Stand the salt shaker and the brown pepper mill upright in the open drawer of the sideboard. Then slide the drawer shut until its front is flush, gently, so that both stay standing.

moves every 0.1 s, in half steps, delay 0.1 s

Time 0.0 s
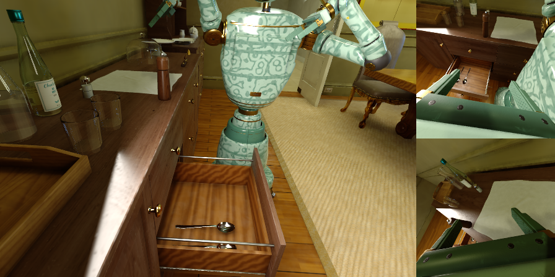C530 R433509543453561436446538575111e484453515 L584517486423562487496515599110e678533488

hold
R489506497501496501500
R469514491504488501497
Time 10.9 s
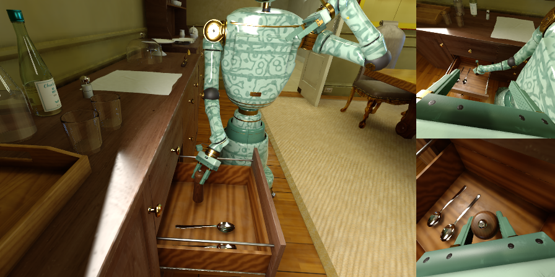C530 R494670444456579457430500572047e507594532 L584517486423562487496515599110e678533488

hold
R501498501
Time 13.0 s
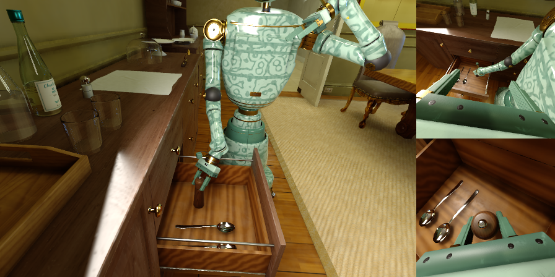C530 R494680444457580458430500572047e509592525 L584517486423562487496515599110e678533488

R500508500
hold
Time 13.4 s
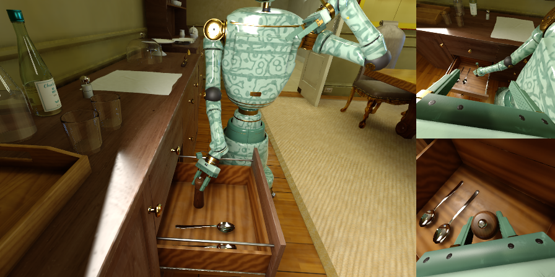C530 R494680444456579458430500572047e509592524 L584517486423562487496515599110e678533488

R501510504501500499535
hold
hold
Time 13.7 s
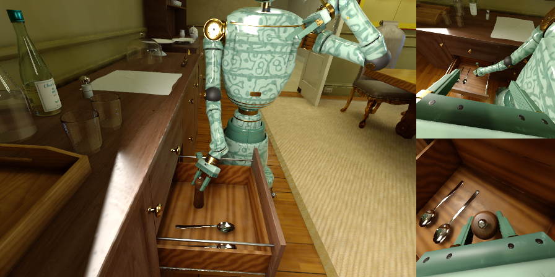C530 R494681445457580458430500572080e509592523 L584517486423562487496515599110e678533488

R500498497
R500484500
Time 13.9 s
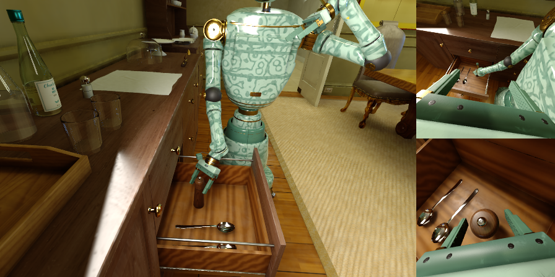C530 R494681444457580458430500572082e509592523 L584517486423562487496515599110e678533488

R500462500
R499440501
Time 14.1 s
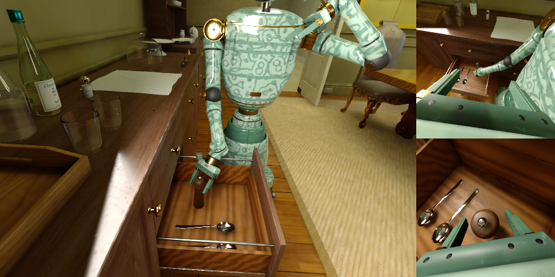C530 R494678444457580458430500572082e509593526 L584517485423562487496515599110e678533488

R499420501e484514549
R499406499499504501500e482510542
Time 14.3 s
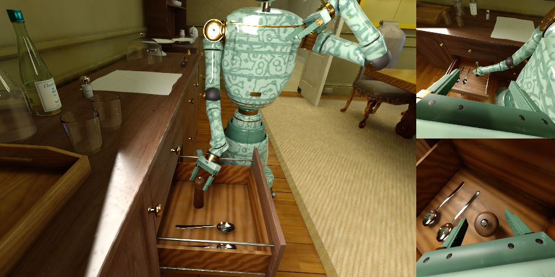C530 R494670444457580458430500572082e507594532 L584517486423562487496515599110e678533488

R499396496500506500500
R499390493500508500500
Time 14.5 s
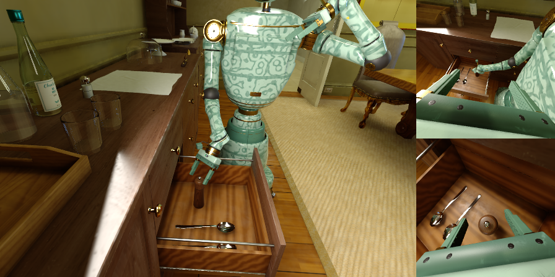C530 R494662444456580458431500573082e506595535 L584517486423562487496515599110e678533488

R499386490500508500500
R500384492501508499500
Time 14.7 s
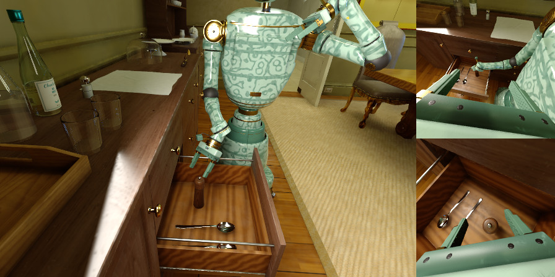C530 R494651443456580459433501574082e506595536 L584517486422562487496515599110e678533488

R499386490501510499500e499496482
R499386490501510499500e499492470
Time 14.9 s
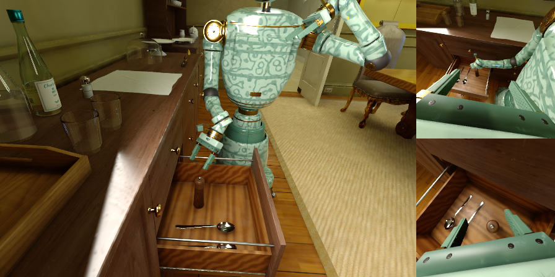C530 R495639442455580461435501576082e506595534 L584517486422562487496515599110e678533488

R499384490501510501500e502490462
R500384492503508500500
